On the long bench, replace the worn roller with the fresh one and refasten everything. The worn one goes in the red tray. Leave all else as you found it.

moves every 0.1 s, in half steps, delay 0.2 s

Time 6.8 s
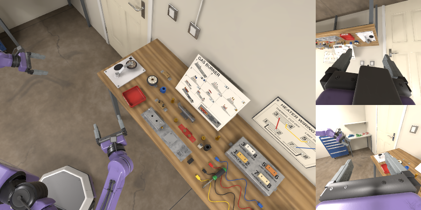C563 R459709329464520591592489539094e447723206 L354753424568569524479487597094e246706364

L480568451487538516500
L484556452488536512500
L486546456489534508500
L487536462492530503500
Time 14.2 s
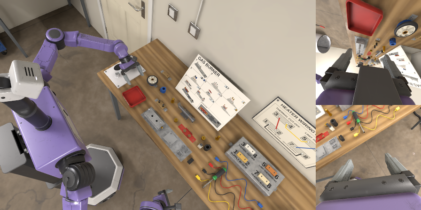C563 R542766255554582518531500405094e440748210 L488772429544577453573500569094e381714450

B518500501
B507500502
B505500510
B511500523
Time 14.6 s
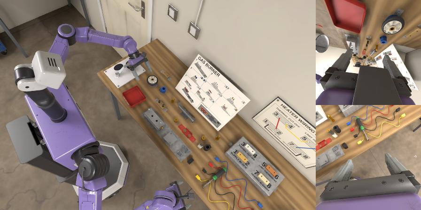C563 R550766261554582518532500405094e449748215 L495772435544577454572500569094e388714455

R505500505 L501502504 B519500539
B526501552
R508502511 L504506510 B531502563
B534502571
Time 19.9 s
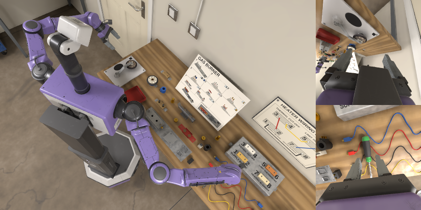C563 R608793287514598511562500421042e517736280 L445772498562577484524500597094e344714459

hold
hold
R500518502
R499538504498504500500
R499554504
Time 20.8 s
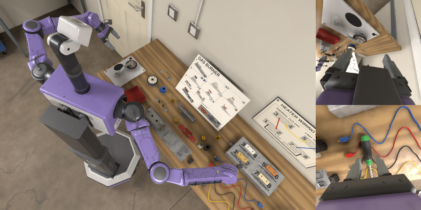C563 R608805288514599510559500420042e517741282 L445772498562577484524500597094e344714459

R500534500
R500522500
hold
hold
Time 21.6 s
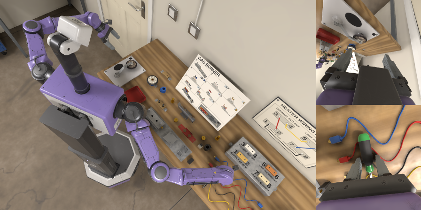C563 R608812288514598510559500419029e517744284 L445772498562577484524500597094e344714459

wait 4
R500476500 L509496492490494502460
R500450500 L518492485478488504460
R500422500 L525490480470484505470
R496408503 L527488479466484506500
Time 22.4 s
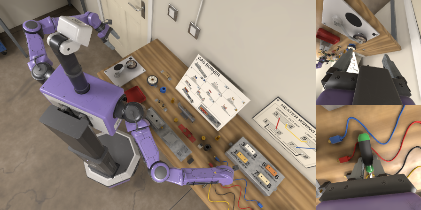C563 R608808288514598510559500419028e517743283 L447771497562576482521506598054e345713460

R492396503 L527488477464482504500
R489392506 L529488477464482504500
R485388509 L529488477465480506500
R481390509 L529486477465482506500
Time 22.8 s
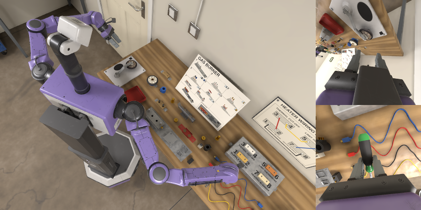C563 R607789288514598510559500419028e515734279 L452769493562573472509529595046e350713461

R481406509 L529486477465482506500
R485428507 L529486477464482504500
R492458503 L531486477464480504500
L531486479465480506500
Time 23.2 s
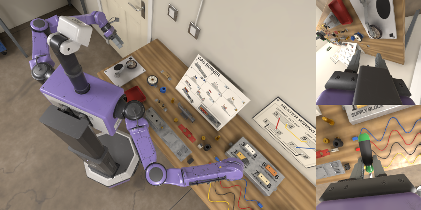C563 R604773290514598510559500419028e513726277 L457767489563569464498548588046e354714463

R500498500 L531486479465482506500
L531486477465482506500
L529486479464482504500
L529486479464480504500
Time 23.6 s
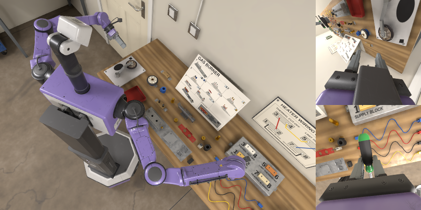C563 R603769290514599510559500419028e513725277 L464764484566561455484569571046e358715464

L529486479464480504500
L529484479465482506500
L531484479465482506500
L531484479466482506500
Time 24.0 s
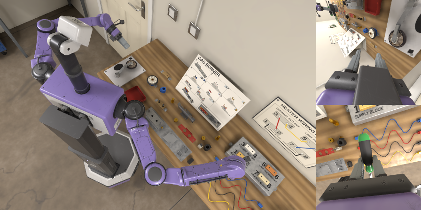C563 R603769290514599510559500419028e513725277 L469761480570552451474583550046e360716464

L527488481468482503500
L522488484472484503500
L513492492482490503500
L506496497492496501500
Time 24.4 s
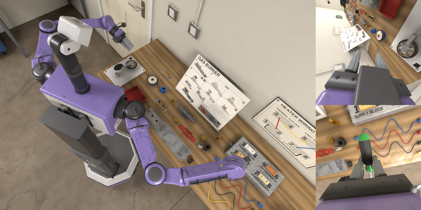C563 R603769290514599510559500419028e513725277 L474759477573544449467589530046e362718465

hold
hold
hold
R501498504
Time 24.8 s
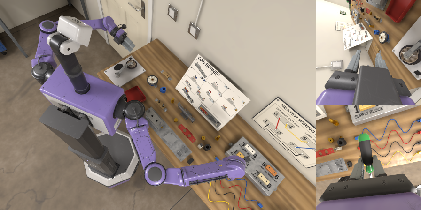C563 R603769290514599510559500419028e513725277 L475758476575542449465591524046e362718465

R505496515500496500500
R513494540500490498500
R524492571502480498500
R532488606503472495500
R535484638505464495500e560488528
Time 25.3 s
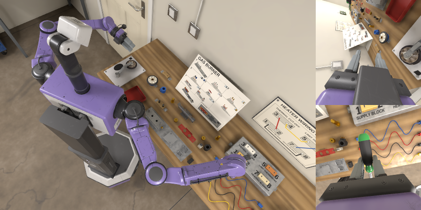C563 R605769295514598511563500422028e516725278 L475758476575542449465591524046e362718465

R531480671507458495500e569482537
R522478703507450495500e575480546
R505478732509444492500e583484559
R478478757511438494500e585488571
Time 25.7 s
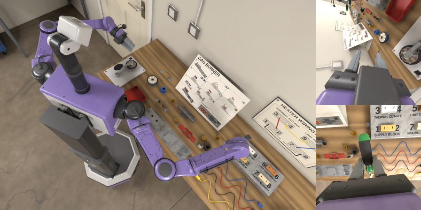C563 R612765327513598518582500443028e528722285 L475758476575542449465591524046e362718465

R447476775513432496500e587488583
R411478781516428497500e583490597
R375482779516426497500
R340484768518426499500
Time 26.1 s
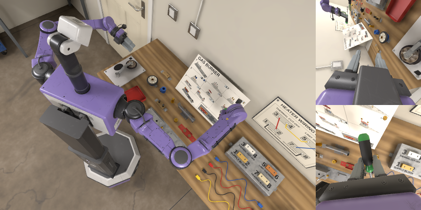C563 R604762377505596529598500483028e545720300 L475758476575542449465591524046e362718465

R307486750518426501500
R278488722517428505500
R256490689517428507500
R242490653515430508500
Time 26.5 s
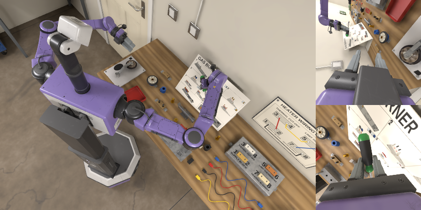C563 R576760420491593536597500525028e557718324 L475758476575542449465591524046e362718465

R238492615516434510500
R252498582514442510500e498476620
R292510564512454510500e488472611
R344524559510468511500e482474600
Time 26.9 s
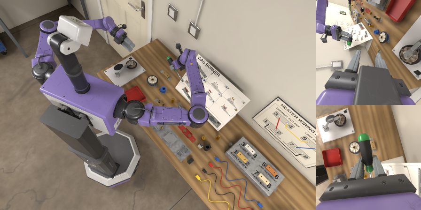C563 R523759450468588535574500567028e560714349 L475758476575542449465591524046e362718465

R388534557508478511500e477476591
R417538550508484509500e476478575
R436534541505488507500e476482563
R450528531505492505500e481490546
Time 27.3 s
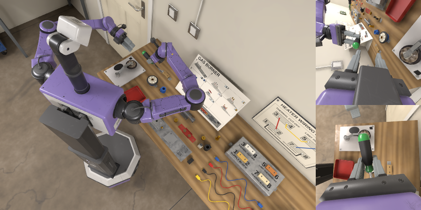C563 R498765461457584532561500579028e556709367 L475758476575542449465591524046e362718465

R465520522505494505500e485492533
R480512514 L500498498
R493504505
hold
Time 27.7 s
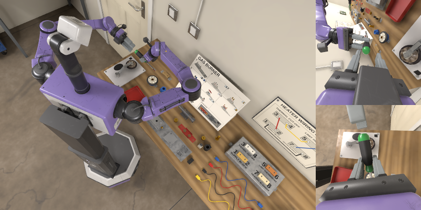C563 R491769465453582532557500582028e553708374 L475758476575542449465591524046e362718465

hold
R500498500
hold
hold
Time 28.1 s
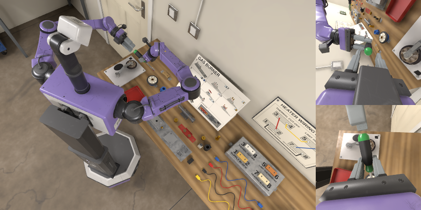C563 R490769466453582533557500582028e553708374 L475758476575542449465591524046e362718465

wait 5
L514508489
L531518479
L544526470e529524503
L545526468e529528503
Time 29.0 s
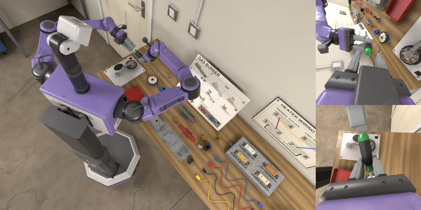C563 R490769466453582533557500582028e553708374 L479760473574542448465591524046e364719465

L544524470
L536520476
L522514484
L509504492
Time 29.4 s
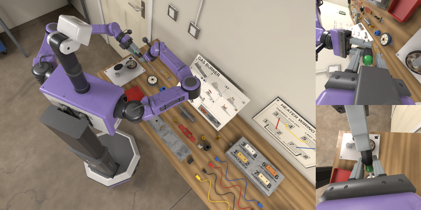C563 R490769466453582533557500582028e553707374 L486764469574542448465591524046e369723466

hold
L498500498500500500463
hold
L500500500
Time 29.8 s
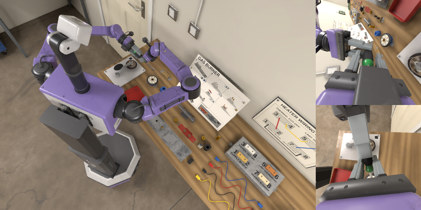C563 R490769466453582533557500582028e553707374 L487765468575542448465591524031e370723466

hold
hold
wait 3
R500498500500500500528
hold
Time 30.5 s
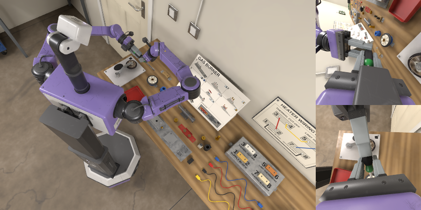C563 R490769466453582533557500582028e553707374 L487765468575542448465591524025e370723466

R500500500
hold
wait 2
R505490495
R516472487
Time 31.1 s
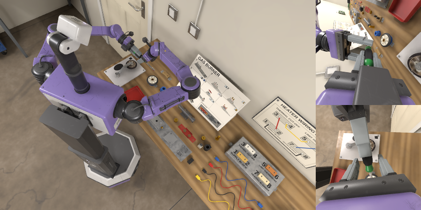C563 R490769466453582533557500582056e553707374 L487765468574542448465591524025e370723466

R529458479500504500514
R540456473500510500500
R538470473500518500500 L494494501512506498500
R532488483500530500500 L487488506532514499500
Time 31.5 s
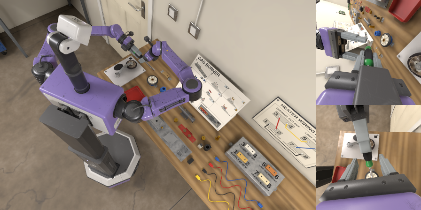C563 R495763463454582534559500581070e555705368 L487765468574542448465591524025e370723466

R523506490500538500500 L482480513552524497500
R519518491500542500500 L478476516568536497500
R519520491500542500500 L478474516574546496500
R521524490500542500500 L480476514575552498500
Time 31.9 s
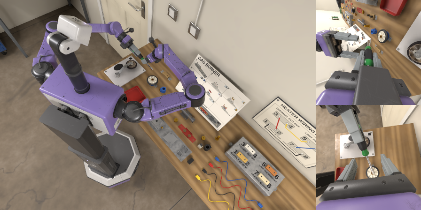C563 R501763460464582545578500563070e557705361 L484762470567558454475576560025e370717466

R523524490500542500500 L482478513571556498500
R522526488500542500500 L484480515567560501500
R520526488498542500500 L486484514563564503500
R520526488498544500500 L486486514560568506500
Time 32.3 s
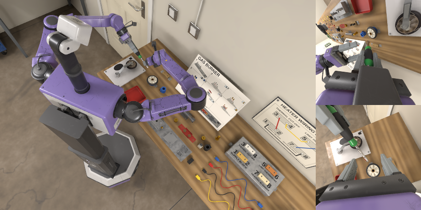C563 R504767458476582552591500542070e558704358 L481758473554575462501545590025e373707465

R520524488500544500500 L490488512556572507500
R522524488500544500500 L492490512550576510500e548456482
R522524488500542500500 L494494511547578512500e556460480
R522526488500542500500 L494496511541580515500e557464478
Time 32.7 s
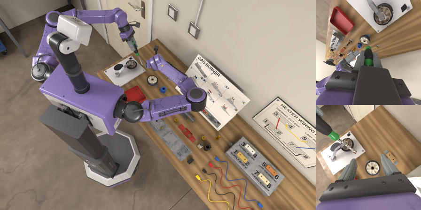C563 R508772456491582557599500515070e558705357 L478756475535590472543511590025e380699463

R522524486500542498500 L494498511535582516500e561470478
R520526486500542498500 L496502513532584519500
R520526486500542500500 L496504513526586522500
R520526486500542500500 L498508511520586525500
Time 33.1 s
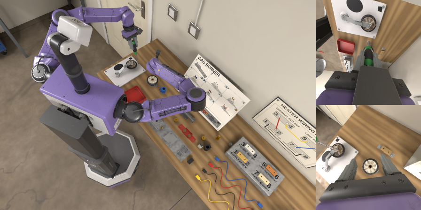C563 R513778453509582557599500484070e558706359 L477756478510598485587499550025e392693458

R522524484500544500500 L500512510515586526500
R521526482500542500500 L503516508511586527500
R519524483500540500500 L501524508504582522500
R518522485500538500500 L497534507498574511500
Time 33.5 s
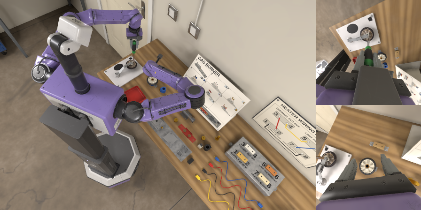C563 R516782451522582553592500460070e557707363 L477758480489599494599511503025e406692453

R512516490500530498500 L495532505494554503500
R505510495 L494520503
hold
hold
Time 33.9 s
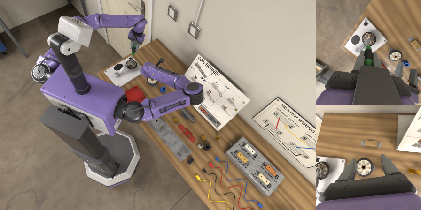C563 R519785449533582547582500443070e556707368 L477763481483598497593515467025e409695452

hold
hold
hold
hold
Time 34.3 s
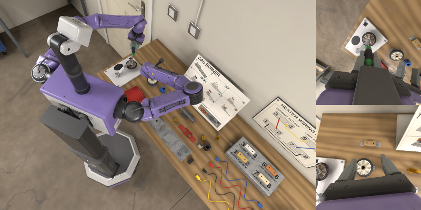C563 R519785448533582547582500443070e556707368 L477763480483598497593515467025e409695452

hold
L500502500
L500504500498502500500
L498506500
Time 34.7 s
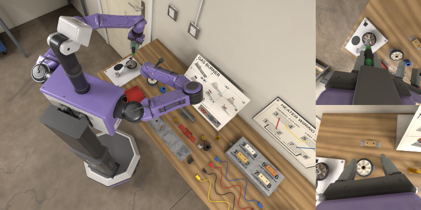C563 R519785448533582547582500443070e556707368 L477764481483598497593515467025e409695452

L498506500
hold
L494506499
L492506499
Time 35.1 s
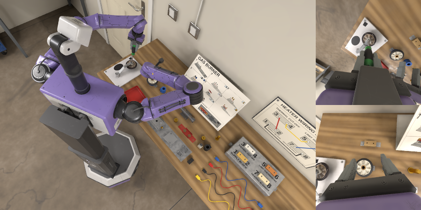C563 R519785448533582547582500443070e556707368 L477764481483598497593515466025e409695452

L490506500500500498500
L484506499501500494500
L477504496502500488500
L473504496504500485500
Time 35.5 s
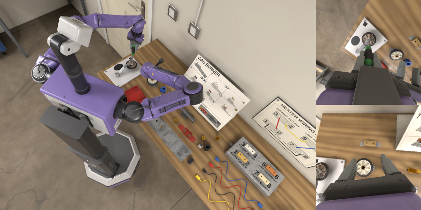C563 R519785448533582547582500443070e556707368 L476764481486599497593512466025e406694454

L475506496504500485500
L479508497502498488500
L484508499502500489500
L492510499501500494500
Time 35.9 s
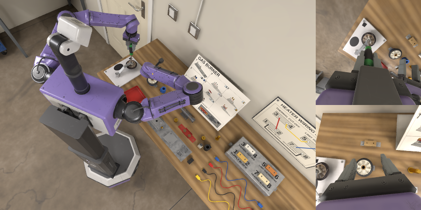C563 R519785448533582547582500443070e556708368 L472763480498600500594502466025e394692457

hold
hold
hold
hold
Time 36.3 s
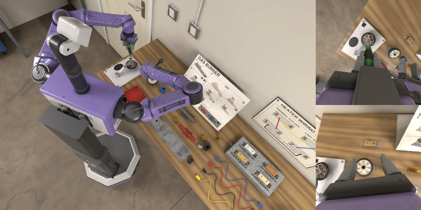C563 R519785448533582547582500443070e556707368 L471763480501600500594499466025e391692458

R500500502
hold
L500508500
L498502502
L498500502
L496500501
L498500498
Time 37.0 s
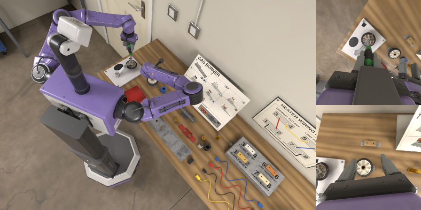C563 R519785448533582547582500443070e556708367 L471763480501600500594499466025e391692458

L499500496
L501500496
L504500497
hold
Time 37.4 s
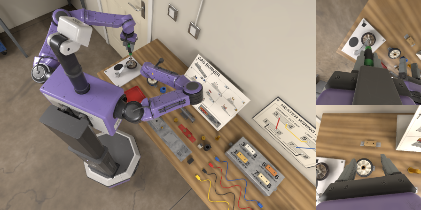C563 R519785448533582547582500443070e556707367 L471763479500600500594500466025e391692458

L502500502
L501500504
hold
L499500504
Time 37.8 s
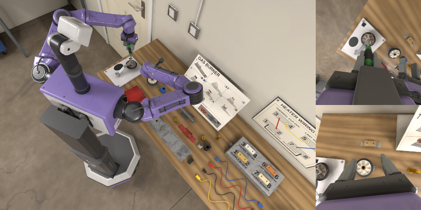C563 R519785448533582547582500443070e556707367 L471763480500600500594500466025e391692458

hold
hold
L498500502
L496500501
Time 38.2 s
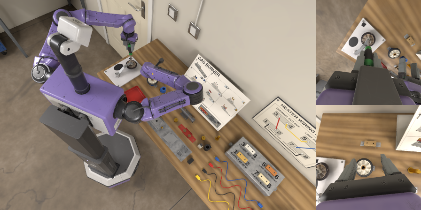C563 R519785448533582547582500443070e556707367 L471763480501600499594499466025e391692458

hold
L496500499
L497500496
L499500496
L503500495
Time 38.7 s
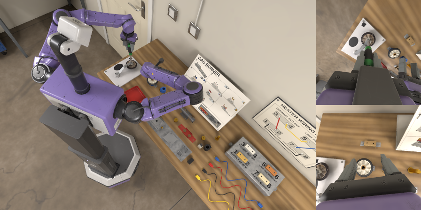C563 R519785448533582547582500443070e556707367 L470763480500600500594500467025e390692458

L506500497
L504500501
L505500503
L501500506
